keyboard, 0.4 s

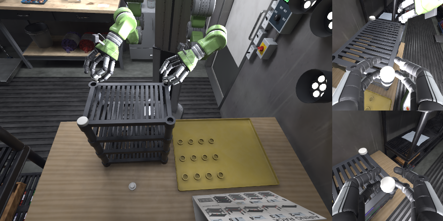R -264 475 541, -48 59 -65, -80 0 60, 27, tips 18 -22 146, 18 21 147, -18 24 147, -18 -23 147. L 30 487 565, -76 59 -28, -35 0 94, 28, tips 18 22 147, 18 -22 147, -18 -24 147, -18 24 147. Base. Camera 947, 5 79 61, 100 -7 0

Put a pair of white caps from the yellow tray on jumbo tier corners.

R> a20 f10 s1 e2 middle 0 -1 0 L> middle 0 1 -1 ring 0 -1 0
